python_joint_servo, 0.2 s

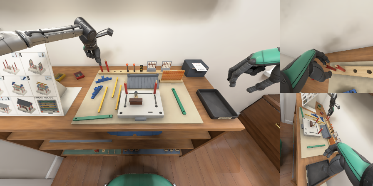R joints 148 98 -109 120 113 -80 -24, 419 -330 188, 2 1 -100, 64 77 2, 31, tips 15 24 124, 24 69 125, 6 70 125, -10 40 66, -21 39 60. L joints 117 31 -108 62 71 -68 66, 740 257 97, 0 0 -100, -87 -50 0, 28, tips 15 -25 125, 24 -68 125, 6 -69 125, -10 -40 66, -21 -39 59. Torso joints 153. Base. Head 0 33. Camera 195 0 390, 68 0 -73, 0 -100 0
right.servo_j([2.582, 1.717, -1.894, 2.087, 1.974, -1.391, -0.425])
right.gripper.move(0.031)
right.move_thumb(0.015, 0.024, 0.124)
right.move_index(0.024, 0.069, 0.125)
right.move_middle(0.006, 0.070, 0.125)
right.move_ring(-0.010, 0.040, 0.066)
right.move_little(-0.021, 0.039, 0.060)
left.servo_j([2.043, 0.548, -1.880, 1.083, 1.246, -1.180, 1.155])
left.gripper.move(0.028)
left.move_thumb(0.015, -0.025, 0.125)
left.move_index(0.024, -0.068, 0.125)
left.move_middle(0.006, -0.069, 0.125)
left.move_ring(-0.010, -0.040, 0.066)
left.move_little(-0.021, -0.039, 0.059)
torso.move(0.153)
base.move(0.000, 0.000, 0.000)
head.move(0.000, 0.569)

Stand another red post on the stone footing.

left.servo_j([2.021, 0.547, -1.884, 1.088, 1.226, -1.165, 1.175])
head.move(-0.001, 0.569)
